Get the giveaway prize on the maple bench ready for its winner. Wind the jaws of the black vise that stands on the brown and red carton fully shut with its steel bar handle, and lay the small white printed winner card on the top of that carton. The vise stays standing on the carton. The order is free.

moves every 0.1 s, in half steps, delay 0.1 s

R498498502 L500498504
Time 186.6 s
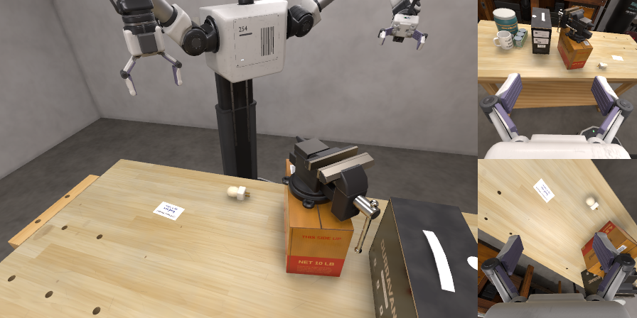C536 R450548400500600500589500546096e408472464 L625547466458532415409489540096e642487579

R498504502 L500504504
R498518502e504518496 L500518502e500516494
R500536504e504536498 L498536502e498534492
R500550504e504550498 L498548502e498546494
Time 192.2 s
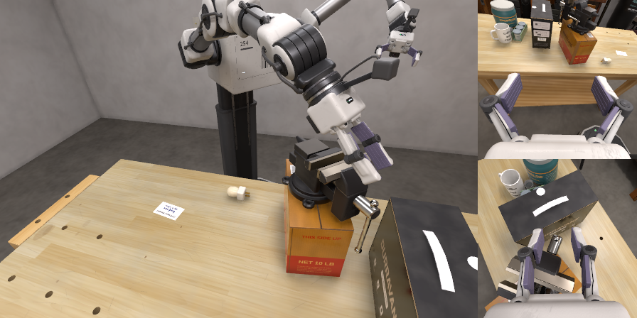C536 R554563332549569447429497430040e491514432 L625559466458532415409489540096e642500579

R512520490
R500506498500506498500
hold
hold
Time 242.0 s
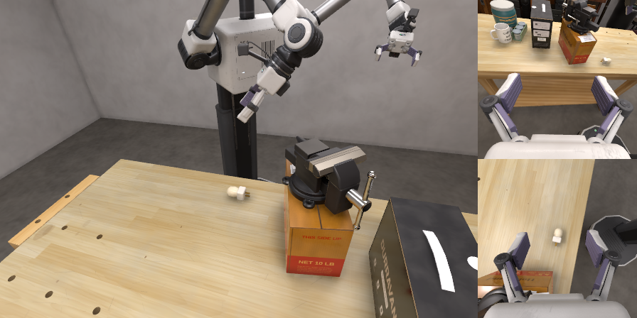C536 R501568406436576504507500600080e502486463 L625559466458532415409489540096e642500579

done
